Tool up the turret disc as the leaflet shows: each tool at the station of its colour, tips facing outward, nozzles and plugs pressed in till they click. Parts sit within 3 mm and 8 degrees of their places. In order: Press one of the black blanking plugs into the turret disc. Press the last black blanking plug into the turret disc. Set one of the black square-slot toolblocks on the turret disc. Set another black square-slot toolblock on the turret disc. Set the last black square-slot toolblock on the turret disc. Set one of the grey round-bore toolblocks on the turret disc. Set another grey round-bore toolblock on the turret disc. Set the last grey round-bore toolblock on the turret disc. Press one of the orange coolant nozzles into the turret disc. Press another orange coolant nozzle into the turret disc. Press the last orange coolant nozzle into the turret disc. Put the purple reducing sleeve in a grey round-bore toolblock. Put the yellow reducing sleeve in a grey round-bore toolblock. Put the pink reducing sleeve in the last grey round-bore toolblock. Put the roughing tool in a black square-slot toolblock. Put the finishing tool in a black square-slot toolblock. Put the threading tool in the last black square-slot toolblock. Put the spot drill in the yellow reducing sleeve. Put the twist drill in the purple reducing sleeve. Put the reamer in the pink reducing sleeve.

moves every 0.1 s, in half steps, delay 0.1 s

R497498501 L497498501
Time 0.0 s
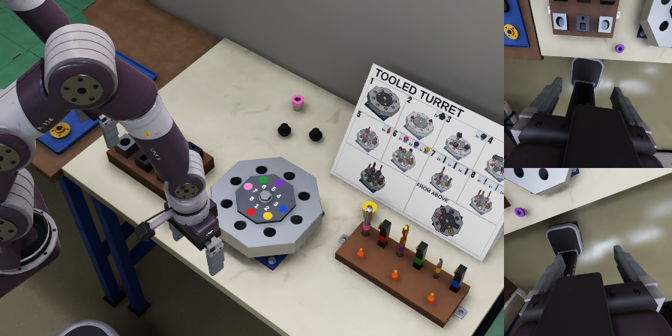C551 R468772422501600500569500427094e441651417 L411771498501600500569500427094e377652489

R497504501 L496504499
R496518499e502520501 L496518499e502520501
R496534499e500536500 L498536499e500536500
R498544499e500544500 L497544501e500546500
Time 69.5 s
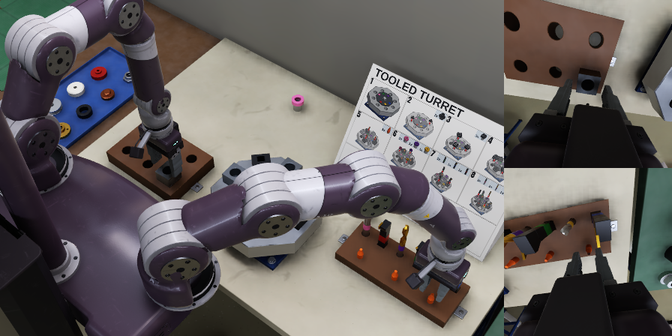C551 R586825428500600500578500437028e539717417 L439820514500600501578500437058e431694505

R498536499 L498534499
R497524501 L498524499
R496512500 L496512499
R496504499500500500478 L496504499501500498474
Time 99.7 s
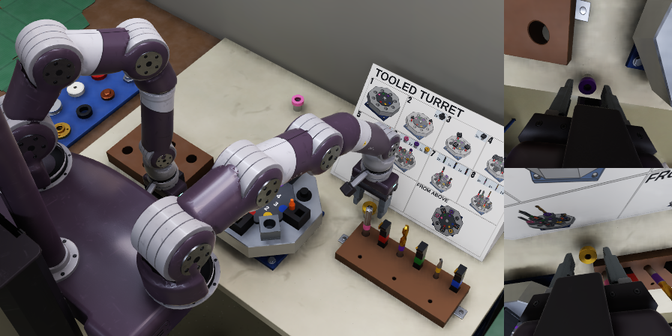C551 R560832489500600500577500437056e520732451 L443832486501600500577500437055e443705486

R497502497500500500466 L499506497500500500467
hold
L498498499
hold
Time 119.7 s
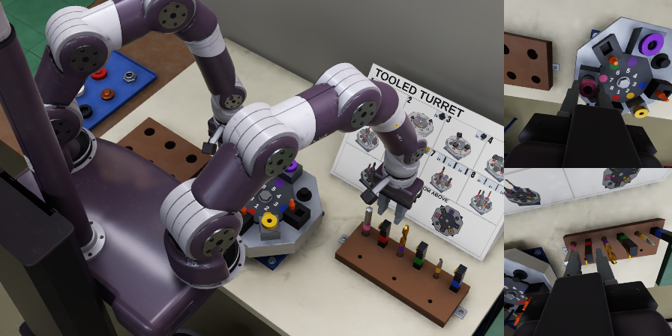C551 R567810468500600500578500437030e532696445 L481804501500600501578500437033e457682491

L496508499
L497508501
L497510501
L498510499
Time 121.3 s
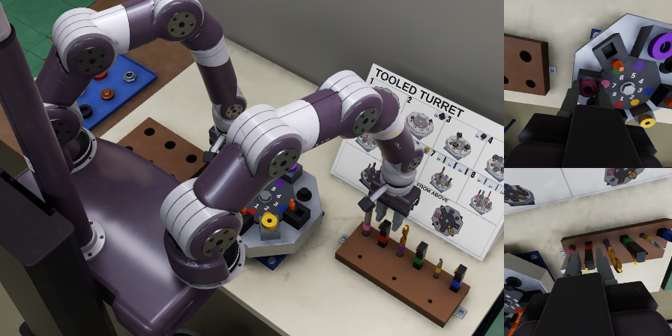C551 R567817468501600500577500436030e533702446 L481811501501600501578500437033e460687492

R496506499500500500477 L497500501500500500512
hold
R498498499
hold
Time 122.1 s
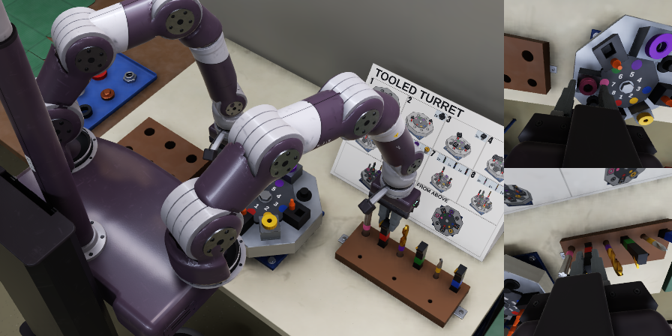C551 R567816467500600500577500436016e533702446 L481807501501600501578500437045e459686492

R492412499 L462404519
R475410492 L439404534
R452420485 L418418545
R418432478 L403438554
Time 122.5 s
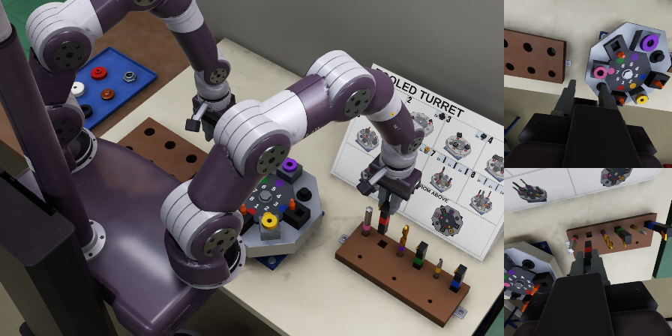C551 R563798466501600501577499436016e528688443 L472788507501600501578499437045e447670491

R391444472 L395454559499500502500
R373458473 L391472564
R368468480 L389486563
R364476489 L391494562
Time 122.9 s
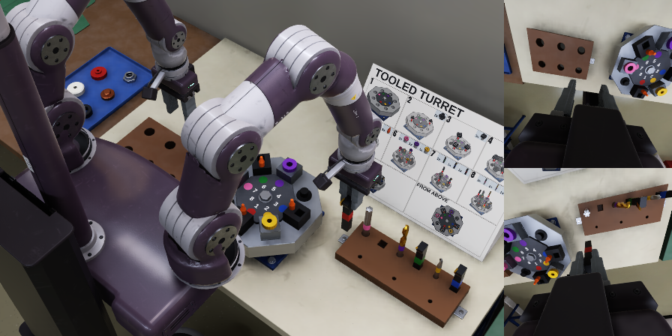C551 R540788461502600501577499436016e514672439 L449780520502600500577499437045e429660496

R365484498 L402498558501500503500
R366492507 L424500545
R367496516 L448500529
R370498524 L471500512
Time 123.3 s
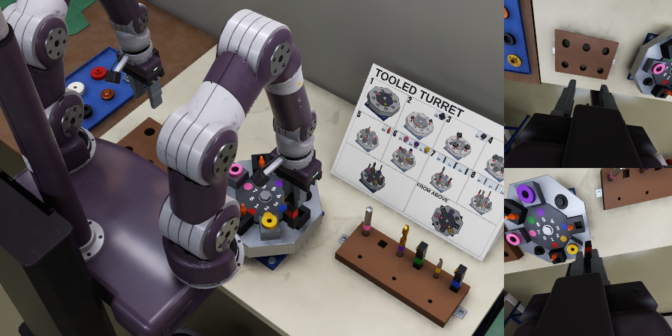C551 R511786462502600500577499436016e497664439 L431779531502600500577498437045e418660502

R378498531
R400498529 L498500499
R426500524501498503500
R458510513
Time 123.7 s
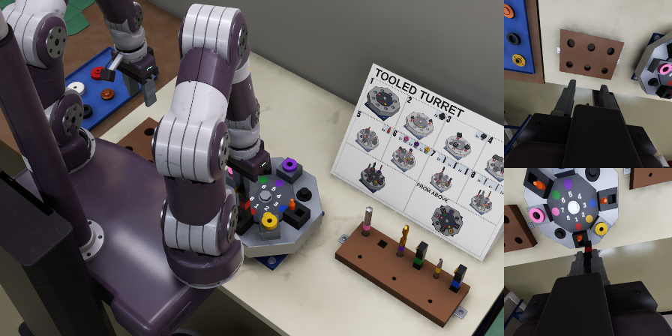C551 R487786469501600500577499436016e483663444 L428780532501600500577500437045e416660503

R483518504
R496514500
hold
R499498497
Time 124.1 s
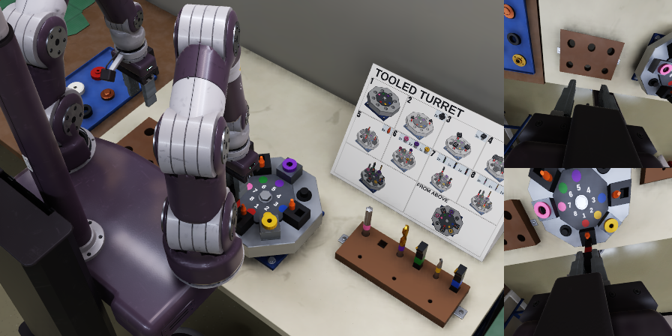C551 R484789471501600501578500437016e480666447 L429780533500600500577500437045e416660503

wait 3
R501498496
hold
L500496496
hold
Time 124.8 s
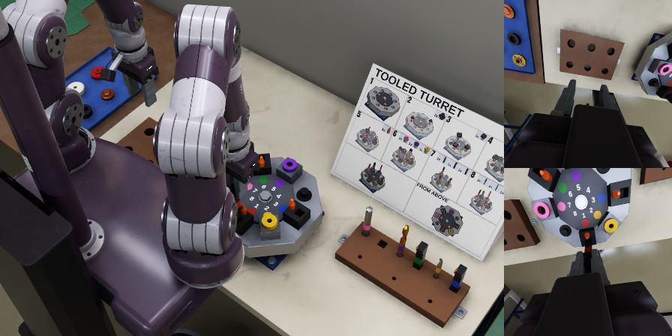C551 R484789470501600501578500437016e480666447 L429780533500600500577500437045e416660503

hold
hold
R501500498
R500504500
R500508500
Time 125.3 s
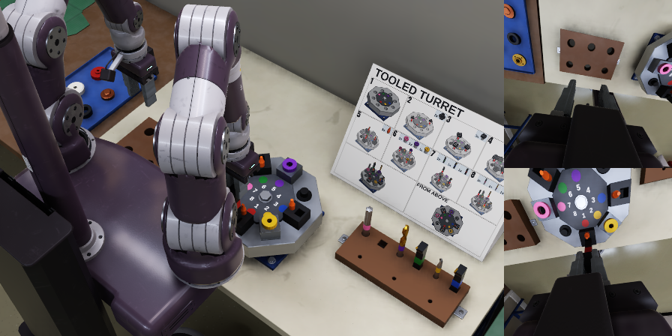C551 R484789470501600501578500437016e480666447 L429779532500600500577500437045e416660503

R500508500
R501508498
R499508497
R499508497
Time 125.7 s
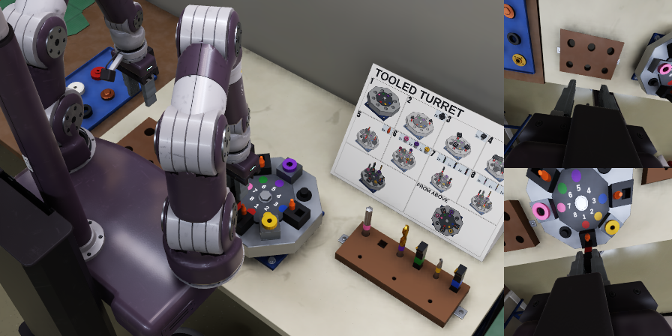C551 R484791471501600501578500437016e480668449 L429779532500600500577500437045e416660503

R499510497
R499510497
R501508498
R501508498
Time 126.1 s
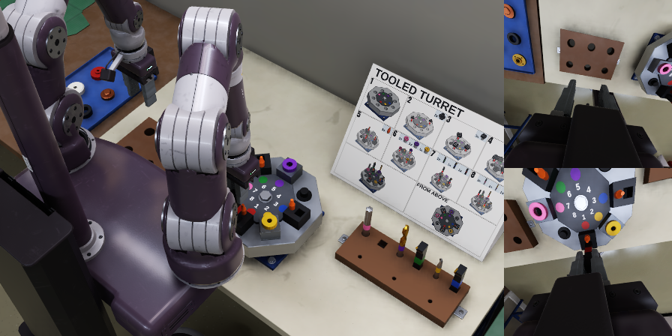C551 R484794471501600501578500437016e480670451 L429779532500600500577500437045e416660503

R499508497
R499508497
R499508497
R499508497
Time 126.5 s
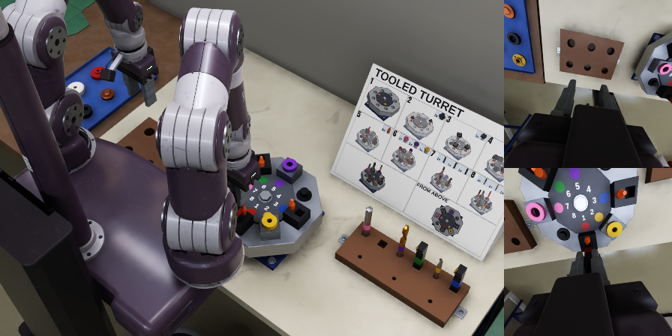C551 R484796471501600501578500437016e481672453 L429779532500600500577500437045e416660503

R499508497
R499504497
hold
R499498497
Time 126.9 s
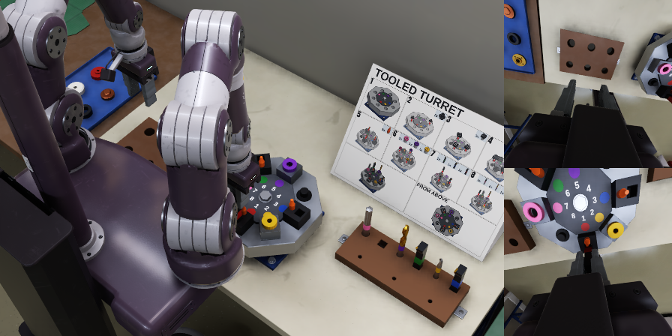C551 R484798471501600500578500437016e481673454 L429779532500600500577500437045e416660503

hold
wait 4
R501498498500500500511
R501494498
R499472497
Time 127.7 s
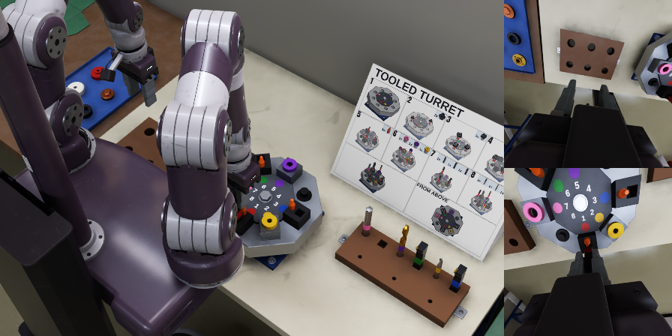C551 R484798471501600500578500437027e481673454 L429779532500600500577500437045e416660503

R499450497
R499440497
R504444495500502500503
R525466491
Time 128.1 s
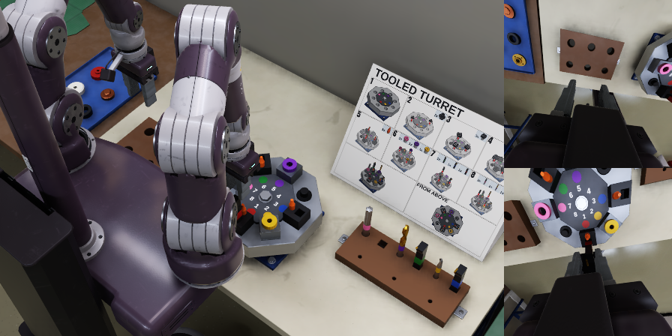C551 R484788471501600501578500437030e480666448 L428779532500600500577500437045e416660503

R553488485
R588498475
R612498467
R627498462
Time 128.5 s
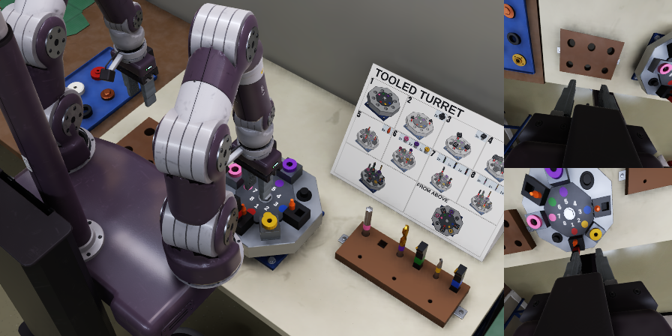C551 R498785467500600501577501436030e486663443 L428779532501600500577500437045e416660503

R634500461
R632500460
R634500461499500497500
R632504460
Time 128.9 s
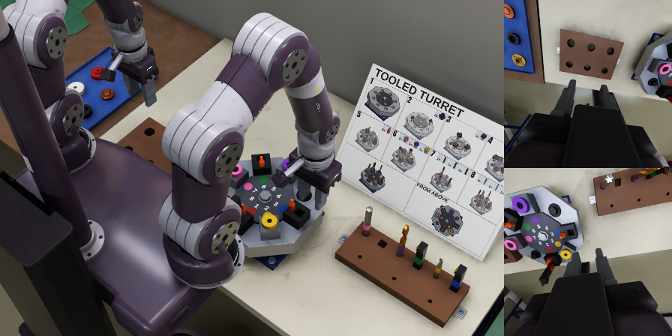C551 R527785459499600501577501436030e503665437 L429779532500600500577500437045e416660503

R634508461
R634512461
R631518462
R631522462
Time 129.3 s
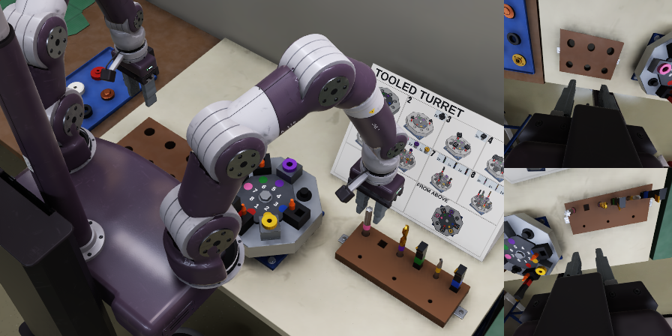C551 R556787451499600501577501436030e519671432 L429779532500600500577500437045e416660503

R630528461
R630536461
R624546463
R617558467
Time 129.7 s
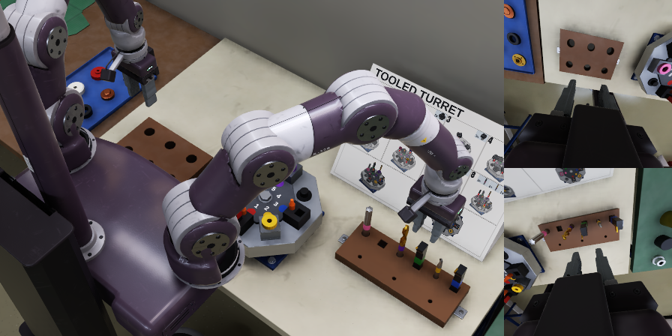C551 R584794443499600500577501436030e535685428 L429779532500600500577500437045e416660503

R597568472
R564564480
R530552488
R509528495
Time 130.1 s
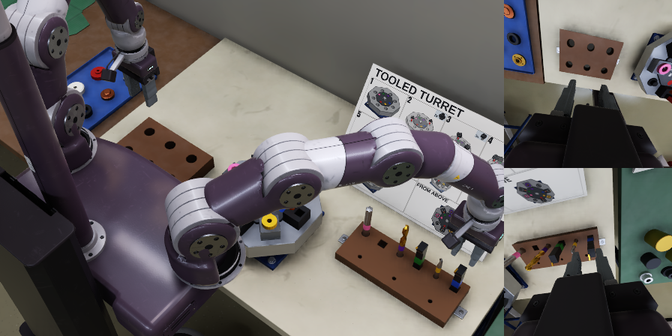C551 R601807438499600500577501436030e547706425 L429779532500600500577500437045e416660503

hold
R497500501
hold
R498502499500498500500
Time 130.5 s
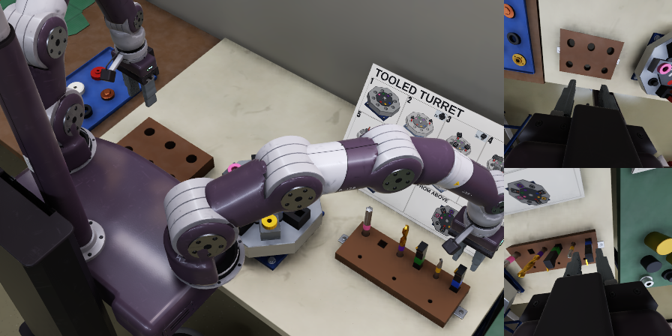C551 R602810438500600500577500436030e548710425 L429779532500600500578500437045e416660503

R498522499
R496540499
R496540499501498498500
R498528499
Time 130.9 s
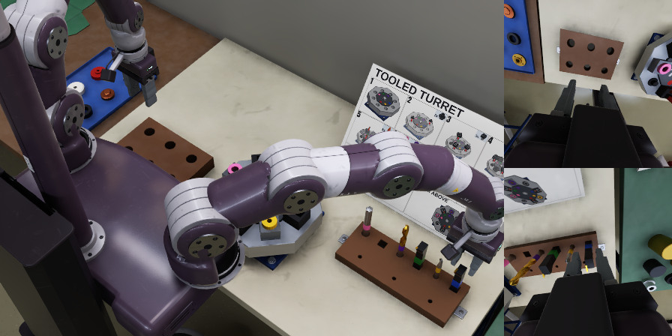C551 R602816438500600500578500437030e549715425 L429779532500600500577500437045e416660503

R498514499
R496506499500500500477
hold
hold
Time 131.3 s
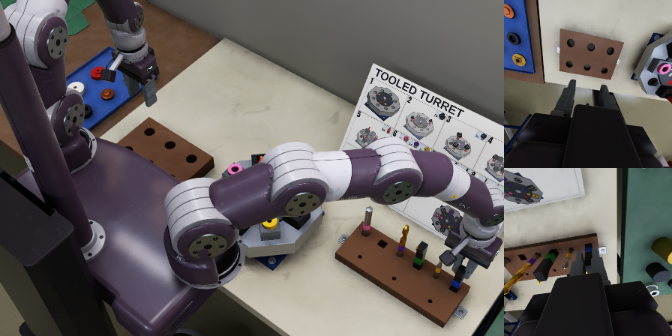C551 R602819438500600500578500438016e549718425 L429779532500600500577500437045e416660503

hold
R497494501
R497474501
R498446499
R498422499
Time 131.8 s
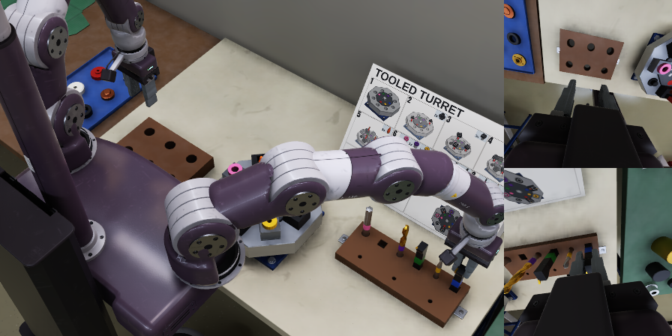C551 R602818438501600500578500438016e549716425 L429779532500600500577500437045e416660503

R494408500
R483396506500492500500
R464398514500482500500
R437422524499468502500
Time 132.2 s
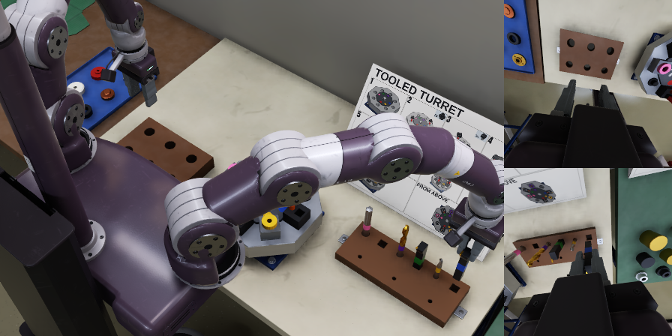C551 R601799438501600501580499439016e546701424 L429779532500600500578500437045e416660503

R413456534499456502500
R392478543499446502500
R378490548499438502500
R371494550499436502500
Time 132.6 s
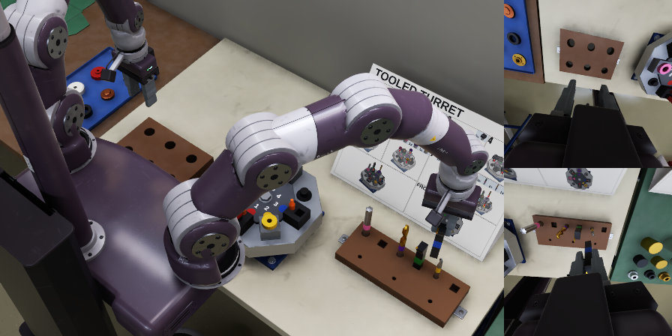C551 R584789446501600500594499466016e535684428 L429779532500600500578500437045e416660503

R369496549499434502500
R371496550499434502500
R371496548499434502500
R371496548499434502500
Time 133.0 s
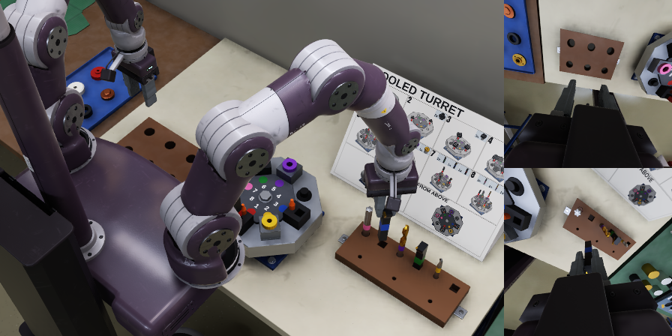C551 R557789457502600500599498514016e521675435 L429779532500600500578500437045e416660503

R372498550501434503500
R376498547501436503500
R384498542499440502500
R411498534499454502500
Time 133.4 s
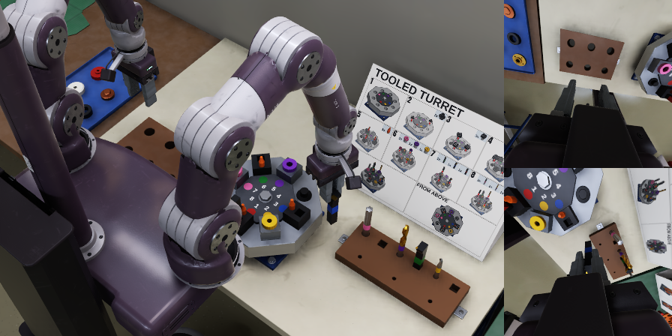C551 R529789468502600500581499559016e507670443 L429779532500600500577500437045e416660503

R437498522501468503500
R468498509501484503500
hold
R498498499
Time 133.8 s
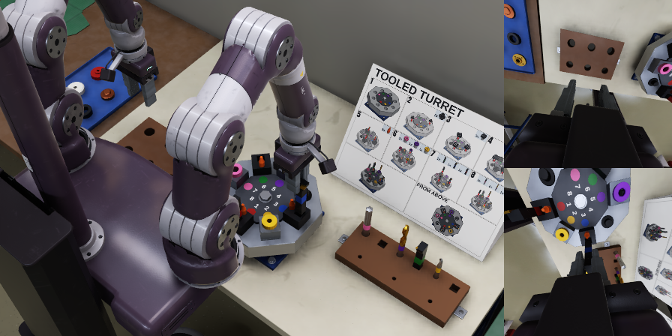C551 R515789473501600500564499577016e499669447 L428779532500600500577500437045e416660503

hold
R498498499
R498502499500498500500
R497506501
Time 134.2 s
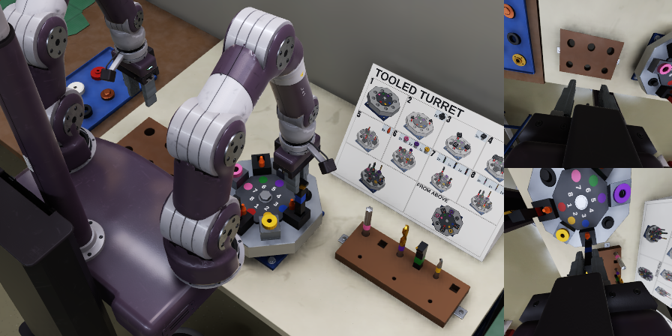C551 R515789474501600500564499577016e499669447 L429779532500600500577500437045e416660503

R497508501
R500508500
R501508498
R499508497
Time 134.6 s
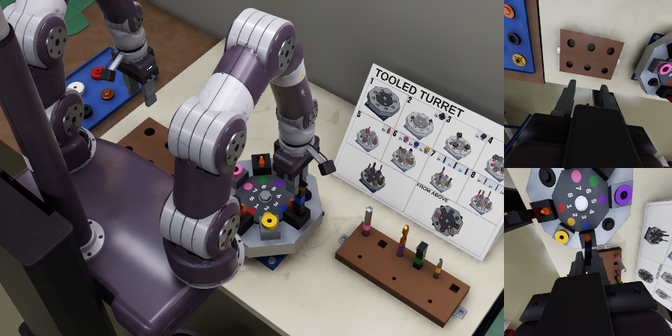C551 R515791474500600500563500578016e499671448 L429779532500600500577500437045e416660503

R499508497
R499508497
R499508497
R498508499
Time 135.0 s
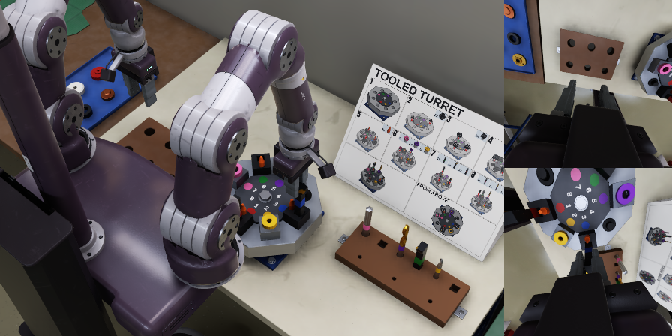C551 R515793474500600500563500578016e500672450 L429779532500600500577500437045e416660503

R499510497
R499510497
R499508497
R499506497
